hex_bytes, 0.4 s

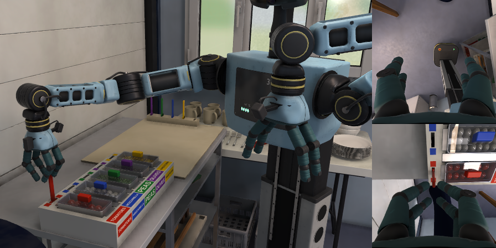R -387 450 899, 2 100 -1, 94 -2 -33, 13, tips 18 -15 131, 19 14 131, -19 12 131, -19 -12 130. L 183 281 631, 0 100 0, -66 0 75, 112, tips 19 66 131, 19 -66 131, -19 -66 131, -19 66 131. Base. Camera 619, 0 32 95, 100 -1 0

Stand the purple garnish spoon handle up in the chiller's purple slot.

809809762800800800E0380080A80C8008008008008117FF8007ED8087FC7FF7FF800800800000800800800800800800800800800800800800800800800
